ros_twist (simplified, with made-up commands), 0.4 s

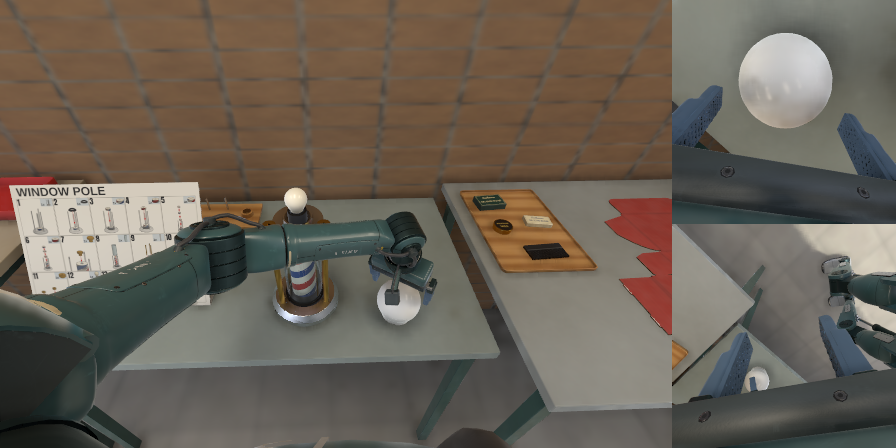R 330 -310 431, -1 0 -100, -100 9 1, 64. L 565 63 104, 26 -5 -97, 18 98 0, 110. Base. Head 22 41. Camera 107 32 672, 70 28 -66, 38 -93 0

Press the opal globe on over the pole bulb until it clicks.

right_twist: {linear: {x: 0.000, y: 0.000, z: 0.000}, angular: {x: 0.00, y: 0.00, z: 0.00}}
right_gripper: {position: 0.064}
left_twist: {linear: {x: 0.013, y: -0.001, z: -0.107}, angular: {x: 0.00, y: 0.00, z: 0.00}}
left_gripper: {position: 0.110}
cmd_vel: {linear: {x: 0.000, y: 0.000}, angular: {z: 0.000}}
head: {pan: 0.00, tilt: 0.00}
